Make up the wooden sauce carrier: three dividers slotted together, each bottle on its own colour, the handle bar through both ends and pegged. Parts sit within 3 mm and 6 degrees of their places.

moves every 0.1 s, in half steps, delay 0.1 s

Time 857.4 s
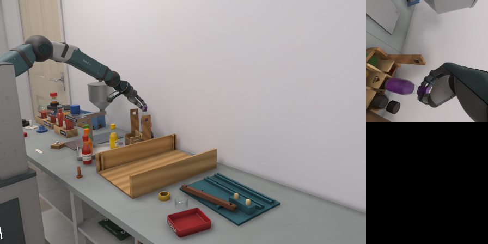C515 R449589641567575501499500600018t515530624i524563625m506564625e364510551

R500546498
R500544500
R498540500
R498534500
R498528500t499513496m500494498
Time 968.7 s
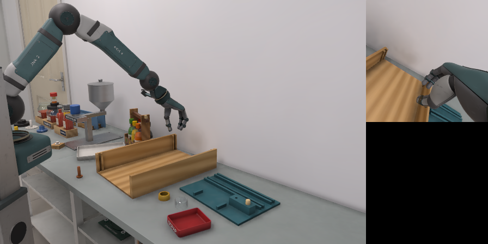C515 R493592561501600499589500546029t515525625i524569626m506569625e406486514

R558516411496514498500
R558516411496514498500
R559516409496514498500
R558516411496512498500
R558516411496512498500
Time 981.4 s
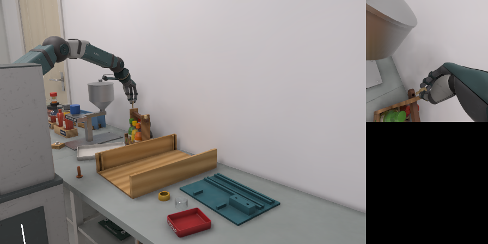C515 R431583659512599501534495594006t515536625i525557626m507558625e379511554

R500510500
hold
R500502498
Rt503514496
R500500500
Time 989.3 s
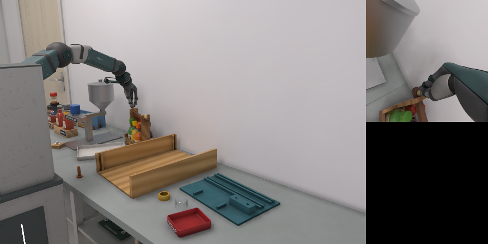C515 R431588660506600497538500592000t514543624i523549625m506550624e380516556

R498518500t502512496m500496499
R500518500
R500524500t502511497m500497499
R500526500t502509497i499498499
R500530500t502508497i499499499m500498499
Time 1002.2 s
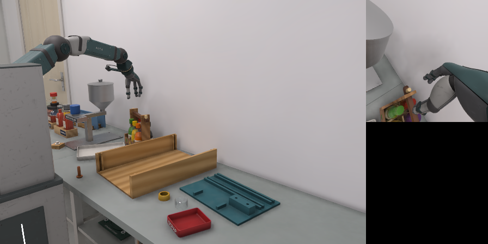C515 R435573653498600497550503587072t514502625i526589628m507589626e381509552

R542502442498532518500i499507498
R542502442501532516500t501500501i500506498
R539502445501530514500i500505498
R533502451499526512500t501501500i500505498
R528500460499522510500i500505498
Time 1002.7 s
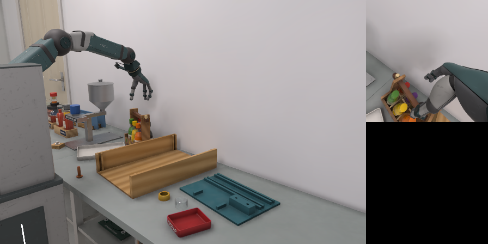C515 R445574639483599500572512568080t515498625i524592628m506595625e385504545

R523500470499518508500i500505498
R516502479499512506500i501505498
R509502487500506504500i501505498
R505500492i501505498
R502498496500502500500i500505498
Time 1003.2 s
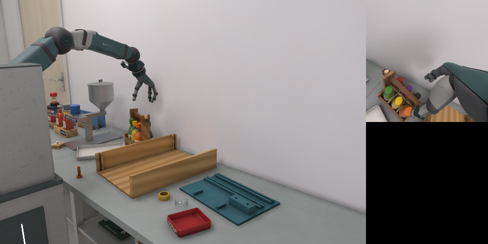C515 R450574632476597503580518557080t515499624i524593628m506595625e387503542

Ri500505498
R500500500i500505498
Ri500505498
Ri501505498
Ri501505498
Ri501505498
Ri500504498
R498502504500498498500i500504498
R495506508500494496500i500504498
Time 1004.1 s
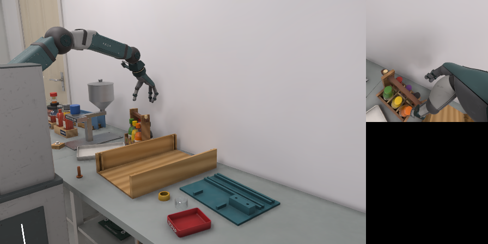C515 R450574631476597503580518557080t515499624i524594628m506595625e387503542

R491514515501488494500i500504498
R488520525503484490500i500504498
R483528535503480486500i501504498
R480532540503476484500i501504498
R478534540504474482500i501505498
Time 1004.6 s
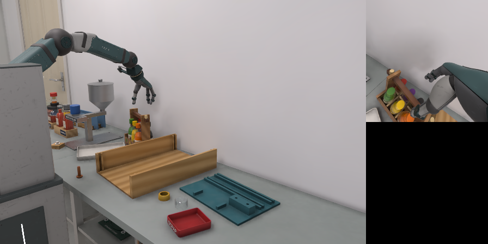C515 R447580637484599502573510568080t515499624i524594628m506595625e386504544

R478534540504474482500i500505498
R478532538504478482500i500505498
R483528535505480484500i500504498
R485522527503484488500i500504498
R488516521503488490500i501504498
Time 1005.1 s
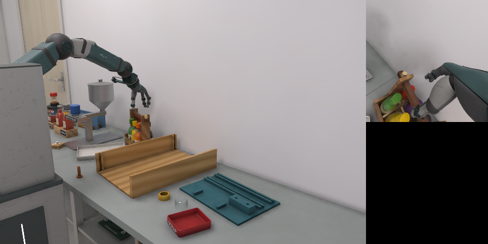C515 R443588647499600503558498582080t515499624i524594628m506595625e384508549

R493510513503492494500i501504498
R495506508500496496500i501504498
R498504504i500504498
R498502502i500504498
Ri500504498
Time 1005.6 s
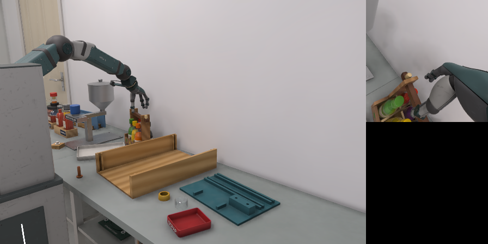C515 R442590650503600504553495585080t515499624i524594628m506595625e384510551

Ri500505498
Ri500505498
R500500500500500500500i501505498
R500504500i501504498
R500514500i501504498
R500528502i500504498
R500538502i500504498
R500540502i500504498
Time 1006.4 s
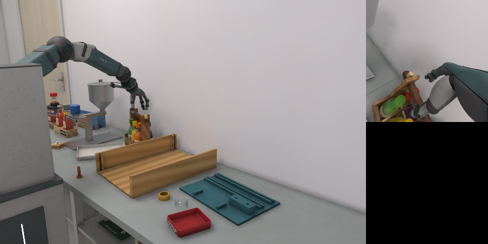C515 R442593650503600504553495585080t515499624i524594628m506595625e384511551

R500536500i500504498
R500528500i500504498
R502520498i501504498
R503514494i501504498
R503506492i501505498
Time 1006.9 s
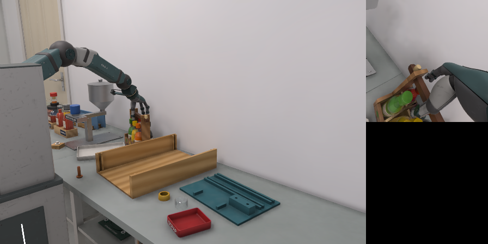C515 R442602650503600504553495585080t515499624i523594628m506595625e385515553

R503500494i500505498
R503500494500502500500i500505498
R503500492i500504498
R503500492i500504498
Rt499499500i501504498
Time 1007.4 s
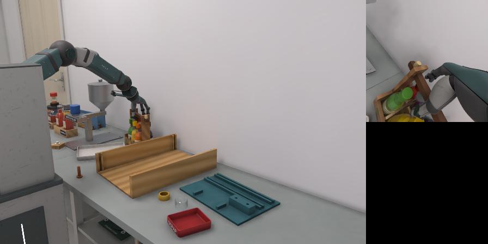C515 R443603648503600504554495584080t516499624i524594628m506595625e386514552

R500500500i501504498
R498500504i501504498
R495500508i500504498
R495498510500498500500i500504498
R497498510i500504498
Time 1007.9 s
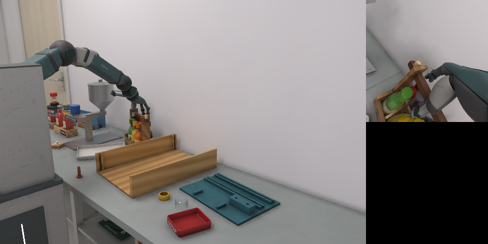C515 R443603649503600504554495584081t515498624i524594628m506595625e385515552

R497488508i500504498
R498472504i500505498
R498454502i500505498
R498448500i501505498
R500454500i501504498
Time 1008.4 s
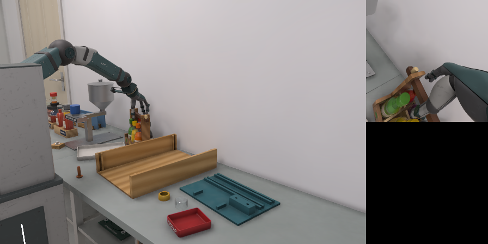C515 R442597650503600504553495585081t515498624i523594628m506595625e385513552

R500470500i501504498
R500484500i500504498
R500492500i500504498
Ri500504498
Ri501504498
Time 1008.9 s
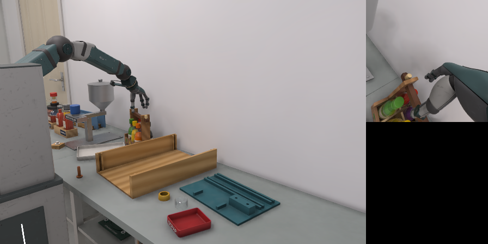C515 R442590650503600504553495585081t515498624i524594628m506595625e384510551

Ri501504498
Ri501504498
Ri500505498
Ri500505498
Ri500505498
Rt500513500i500498498m500488500
R502502500500504504500
R506502499499510508500t500512500m500488500
R512502499501514512500t500511500i500495499m500488500
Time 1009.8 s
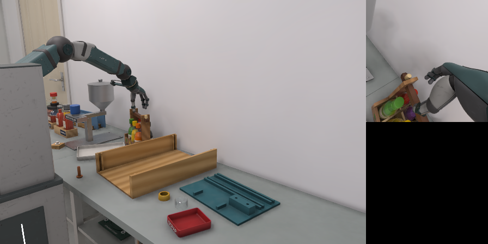C515 R442590650501600504555496583064t515509624i524592626m506585625e384511551

R516500497501520516500t500511500i500490499m500488500
R520504498500524520500t500510500i500489500m500495500
R522506498500528522500t500502500i500489500m500496500
R522506496498530522500t500502500i500489500
R520504496498530522500t500499500i500500499m500499500
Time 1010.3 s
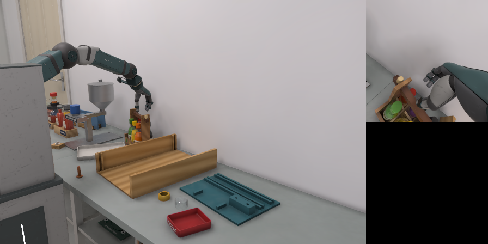C515 R446591650485599505571507570042t515520624i524579626m506574625e387517553

R520504496498530520500t501505499i500500499m500496499
R520504498498528518500t500501500i500499500m500499500
R520504498499526516500t500505499i500494500m500497499
R516504497499522514500t500500501i500496500m500501500
R512504497499518512500i500501500
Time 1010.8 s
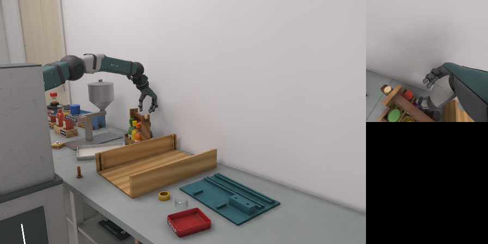C515 R451592649470595509584522549034t515523624i524574625m506571625e392528555

R508502499499514508500t500504500i500499500m500499500
R506502499499508506500t500499500m500501501
R502500498500504502500
R500500500
hold
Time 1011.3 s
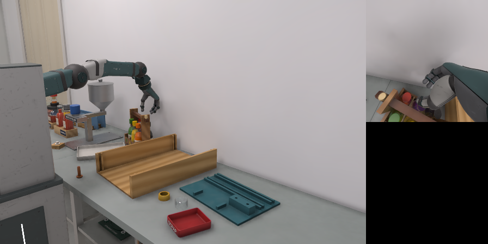C515 R452592649466593512587527541034t515522624i524572625m506572626e394537556

R500500500500500500500
hold
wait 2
R500508502
R502520502
R502532502
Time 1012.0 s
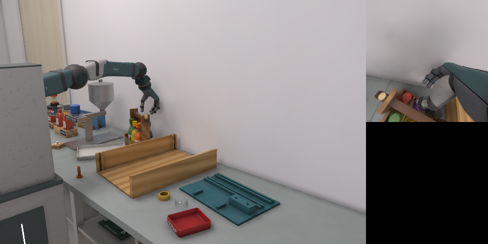C515 R452594649466593512587527541035t515522624i524572625m506572626e394537556

R502540502
R500538502
R500534502
R502526500
R502520496
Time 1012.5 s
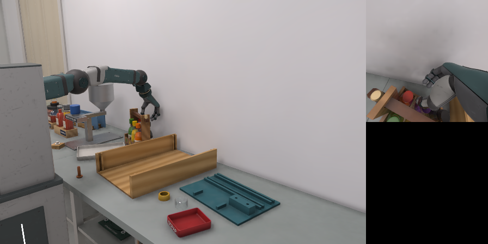C515 R453603650466593512587527542035t515522624i524572625m506572626e394542557

R501510494
R501502494500502500500
R503500494
R505500494
R503500492
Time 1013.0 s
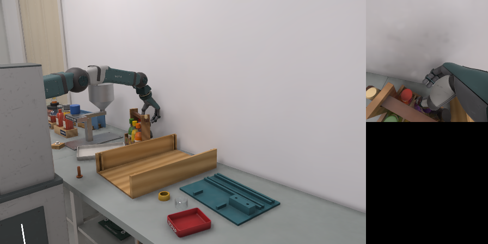C515 R453605649466593512587527541035t515522624i524572625m506572626e395540556

R503500492
R503500492
R503500494500502500500
R502500496
R502500496
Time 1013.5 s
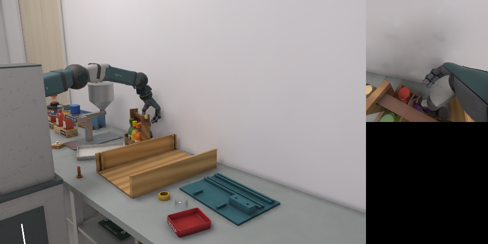C515 R454605647466593512588527540035t516521624i524572625m506572626e395537555

hold
Rt499500500
hold
hold
hold
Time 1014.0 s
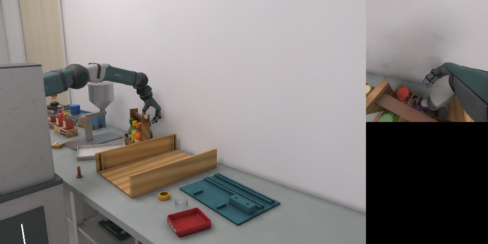C515 R454605647466593512588527540035t515521625i524572625m506572626e395537555

R498500502t500503499m500498499
R498500504t500507499i500498500m500496499
R497500508t501511498i500496500m500494498
R497500508500498500500t501512497i500495499m500494498
R495500508t500510498i500495499
R495498508t499492502i500501501m500504502
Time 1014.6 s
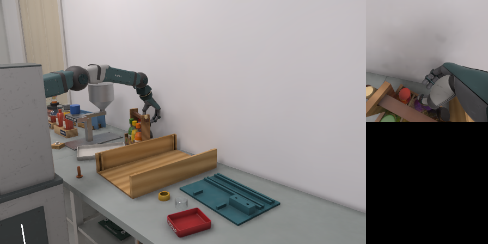C515 R454605648466593512587527540022t516531623i524569625m506566624e395539556

R495494510t499490503
R497488508502498498500t499490502i500503501
R497468506502496496500m500501500
R498448502505496494500
R498436500505496494500
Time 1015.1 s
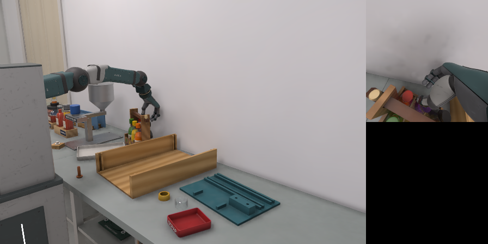C515 R453602650467593512587526542030t515524624i524570625m506570626e394539556

R496434498505494494500
R488448495503486488500
R481466490501478484500
R473482487500472480500
R471492485500470480500
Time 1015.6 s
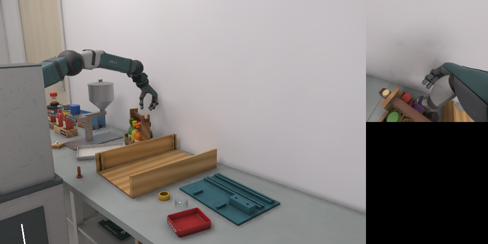C515 R451588649474596512584516552030t515524624i524570625m506570625e391522553

R469498483498470478500
R469498483498470478500
R469498483498470478500
R469500485498470478500
R467500483496470478500
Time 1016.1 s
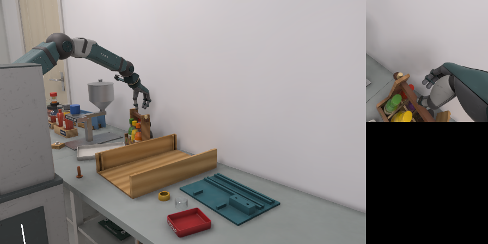C515 R444587644491599507568501573030t515524624i524570625m506570625e385507548

R467500483496470478500
R469500483496472476500
R473502485498472476500
R477504488496472476500
R481506490496472476500
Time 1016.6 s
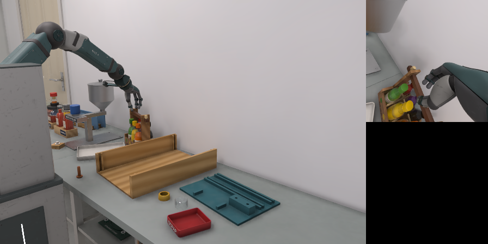C515 R437587640512599505545490589030t515524624i524570625m506570625e379498543

R483508492494474475500
R484508495494474473500
R487510493494474473500
R487512491494476473500
R487512491494476473500
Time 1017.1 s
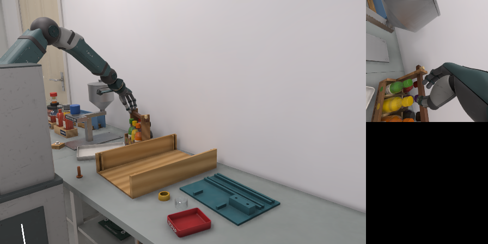C515 R434589637534594507518487597030t515524624i524570625m506570625e376494541

R487510493495476471500
R487512493495476471500
R489514491495476471500
R489514489495478471500
R489512489495478471500
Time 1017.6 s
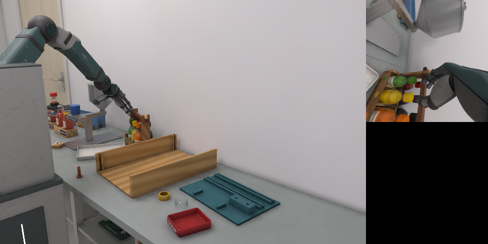C515 R431592635555583513493490599030t515524624i524570625m506570625e374493541

R491512489495480471500
R493514491496482474500
R493512491498486480500
R495508493497490486500
R496506496497492490500
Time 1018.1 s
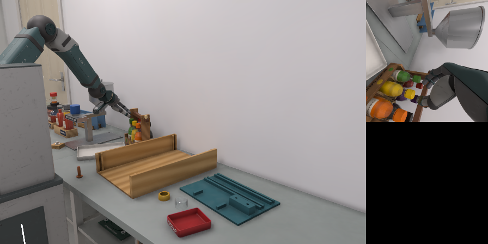C515 R429594633570568521474497597030t515524624i524570625m506570625e373493541

R498504498499496494500
R498502498500498496500
hold
R500500500
hold
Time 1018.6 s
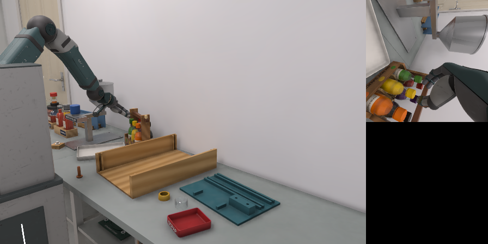C515 R429595632573564523471500596030t515524624i524570625m506570625e373493542

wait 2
R504506502
R508512503
R516520505498502502500
R520524506
R520526506500502500500
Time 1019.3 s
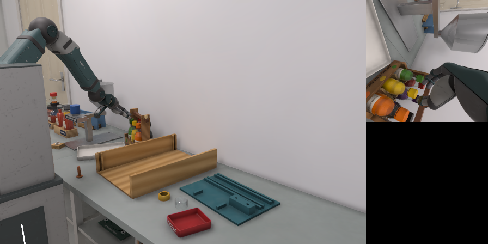C515 R431598633573564522471500596030t515524624i524570625m506570625e375495543

R518522506
R516520505500502500500
R514518503500502500500
R512514503
R508510503
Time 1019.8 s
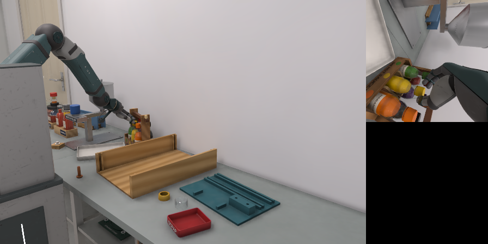C515 R435604635574565520473500596030t515524624i524570625m506570625e378500546

hold
hold
hold
Rm501501500
hold
hold
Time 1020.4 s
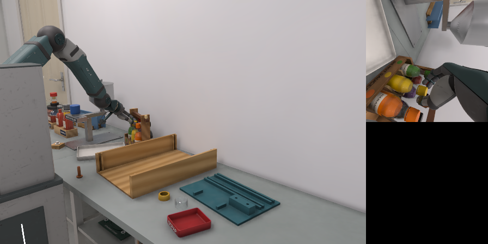C515 R436605635574564520473500596030t515524624i524570625m506570625e379501547

Rt500505500i500495500m500495500
Rm500495500
Ri500495500
Rt500504500i500495500m500495500
Rt500499500i500495500m500495500
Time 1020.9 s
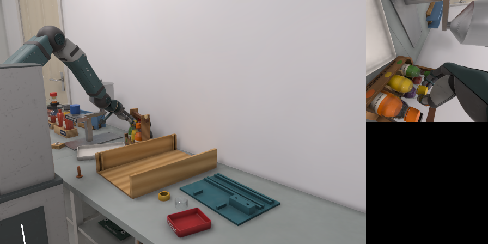C515 R436605635574564520473500596022t515528624i524565625m507566625e379501547

Ri500497500m499500500
Rt500505499i500498499m500499499
Rt501512497i499498498m500498498
Rt501516496i499496498m500495498
Rt501513496i499495498
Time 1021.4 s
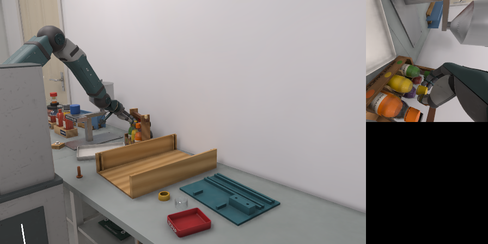C515 R436605635574564520473500596019t515529624i524563625m507564625e378501547

Rt501512497i499493499m499494498
hold
hold
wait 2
R500498500
R500496500
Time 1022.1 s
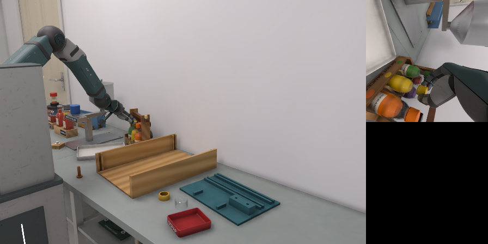C515 R436605635574564520473500596018t515530624i524563626m506564625e378501547

hold
R500496502
R500500502
R500504502
R500502500
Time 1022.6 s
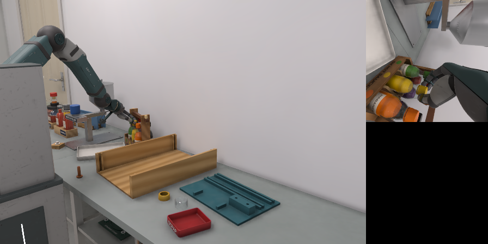C515 R436605635574564520473500596018t515530624i524563626m506564625e378501547

hold
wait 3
Rt500506499i500497499m500497499
Rt499500500i500499500m500499500
Rt500498500i500502500m500502500
Rt500496500i500505500m500505500
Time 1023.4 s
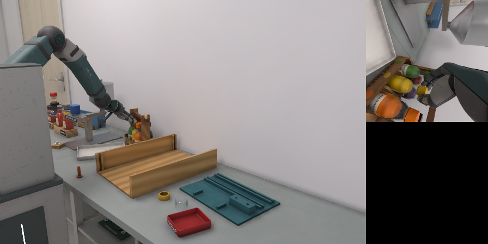C515 R436605635574564520473500596020t515528624i524564626m506564625e378502547

hold
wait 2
Rm500501500
hold
hold
R498498500
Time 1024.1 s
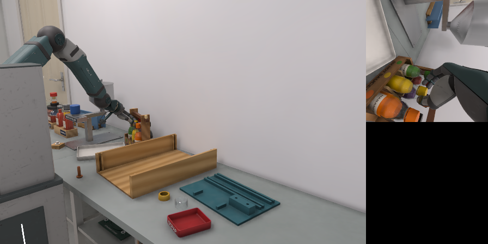C515 R436605635574564520473500596028t515525624i524568626m506569625e378502547

R494492497
R488484497
R480474494500498500500i500502500
R478470494500498500500i500501500
R478470494500498500500
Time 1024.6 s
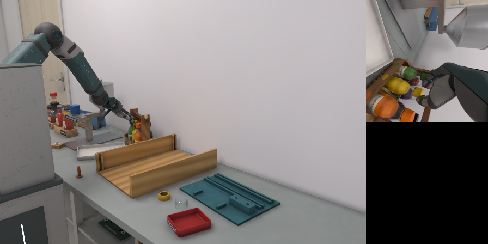C515 R433601635574564521472500596029t515525624i524569626m506569625e377499546

R482476494500498500500
R488484497
R494492497
R498498500
hold
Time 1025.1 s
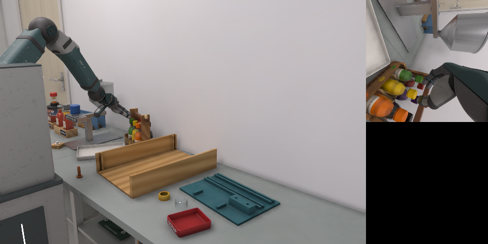C515 R430596634573565522471500596029t515525624i524569626m506569625e374494543

hold
R502498498500502502500t500505500i500494500m501495500
R506494497501504506500
R511490495501510510500t500505500i500493500
R515486491503514516500t500504500i500493499m500495500
R521482488502518522500t500504500i500493499m500495500
R526480484504522524500t500504500i500494500m500495500
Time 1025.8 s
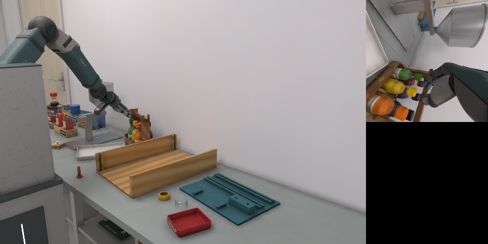C515 R432595632569570519477497597017t515530624i524562626m507564625e374493541

R528478484504524526500t500504500i500496500m500495500
R528478484504524526500t500504500i500496500m500495500
R530478485504526526500t500504500i500494500m500495500
R528480484504526524500t500505500m500495500
R528480484506526525500t500505500m500495500
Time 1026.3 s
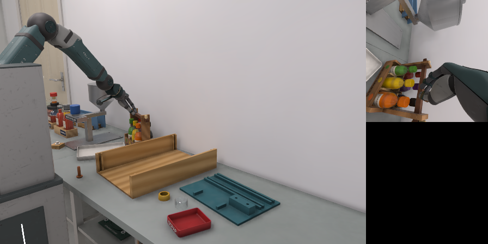C515 R438590628553584508500491600004t515536624i524554626m507556625e376491537

R528480484506526525500t500505500
R530480485504526524500m500499500
R530480483504526522500t500504499i499497499m499498499
R530480483504526522500t501509497i499495498m499495498
R528480482504528522500t501513495i498493497m499493497
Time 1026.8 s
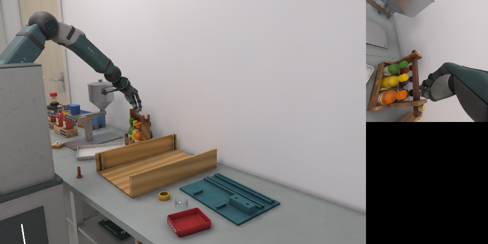C515 R445585624534594501526490596000t515541625i524551626m507552625e378490535

R528480482504528522500t501505498i499497499m500497499
R528480484506528523500t500502499i499499499m500499499
R530480483506528521500
R528482482504528520500
R526486484504526518500i500498500
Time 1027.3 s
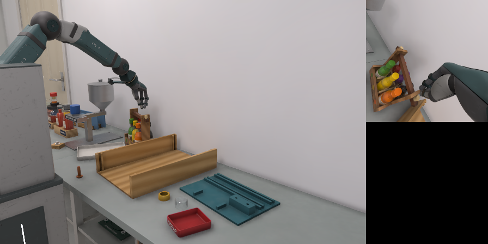C515 R451580620514599499551494586000t515541624i523550625m506550625e381490533

R523492486504524516500
R517508490503518512500
R511522491501512508500
R507524495
R502518498
